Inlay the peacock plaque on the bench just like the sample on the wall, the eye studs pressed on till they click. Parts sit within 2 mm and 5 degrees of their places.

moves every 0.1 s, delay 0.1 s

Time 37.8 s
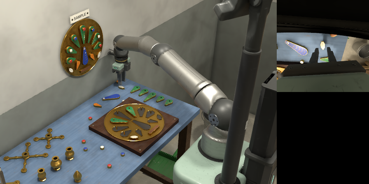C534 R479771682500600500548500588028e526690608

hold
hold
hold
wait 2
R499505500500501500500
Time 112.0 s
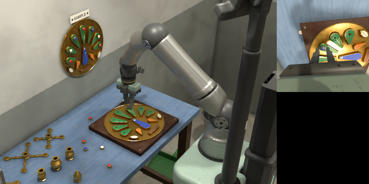C534 R489765625501600500580500440023e515647562

R458500490499477500500
R448500488500470500504
R442501486500467501500
R441502487500467501500
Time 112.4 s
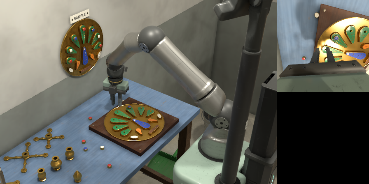C534 R472764621501600500596499471027e511651562

R447506488500470501500
R454511489500474501500
R468515493500482500500
R482517496500490500500
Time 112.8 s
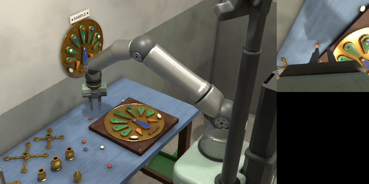C534 R448767616500600500599500517027e504661563

R493514499500496501500
R498509500
R500504500
hold
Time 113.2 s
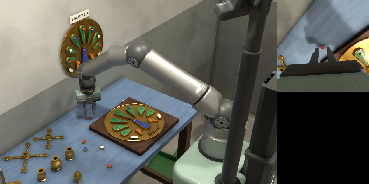C534 R443773615500600500597500526027e501666564

hold
R500505500
R500510500
R500512500
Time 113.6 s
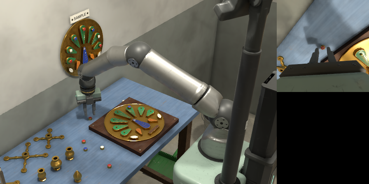C534 R443774615500600500597500526027e501667564

R500511500
R500509500
R500506501
R500503500
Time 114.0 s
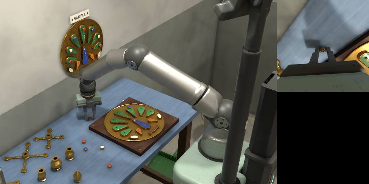C534 R443779615500600500597500525027e500669565

R500502500500500500473
hold
hold
hold
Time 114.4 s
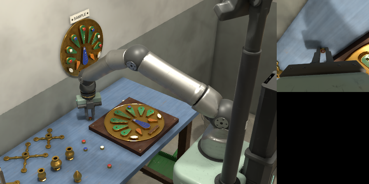C534 R443780615500600500597500525017e499670566

R500499500
R500494500
R501487500
R506478500
R513472501
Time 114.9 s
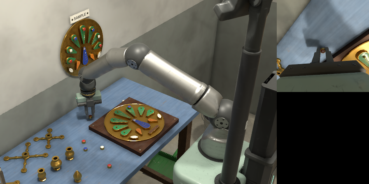C534 R444776615500600500597500526017e500668565

R527473503
R541479504500500499500
R550488504
R552497504
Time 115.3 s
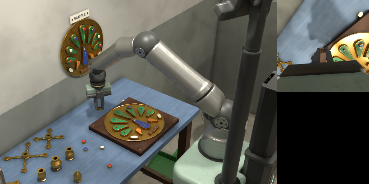C534 R458765616500600500597500526017e508656563

R545504504e516483501
R533507503
R518507501
R507505501
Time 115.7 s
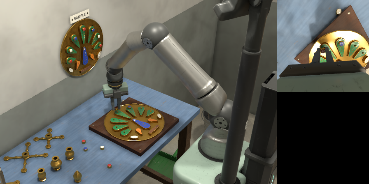C534 R475767617500600500597500525017e515647564

R501504500
hold
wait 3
R500501500
R500503500
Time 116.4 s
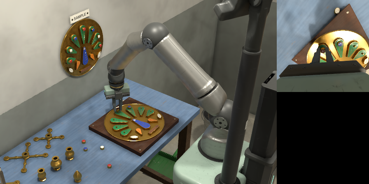C534 R476768617500600500597500526017e516648565

R500505500
R500505500
R500504500
R500503500
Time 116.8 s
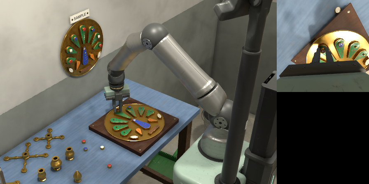C534 R476770617500600500597500526017e515648565

hold
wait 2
R500504500
R500507500
R500509500
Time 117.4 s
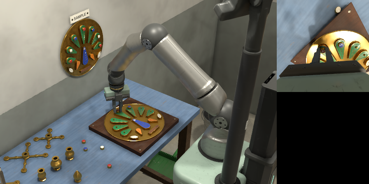C534 R476771618500600500597500526017e515649566

R500511500
R500511500
hold
R500507500
R500502500500500500510
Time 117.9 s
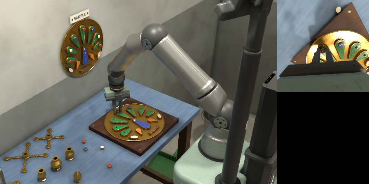C534 R476771618500600500597500525017e514649566

R500501500500500500506
hold
hold
hold
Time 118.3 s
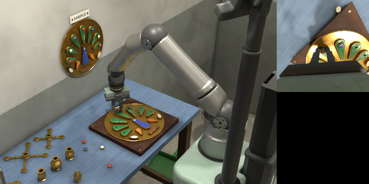C534 R476771618500600500597500525023e515649566

hold
R500495500
R500489499
R499485498
R497485497500501500500
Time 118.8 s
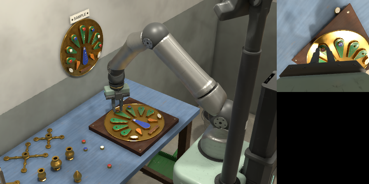C534 R476768617500600500597500525023e515648565

R490490488500504500500
R482497477500508500500
R472500464500512500500
R465500456500515500504
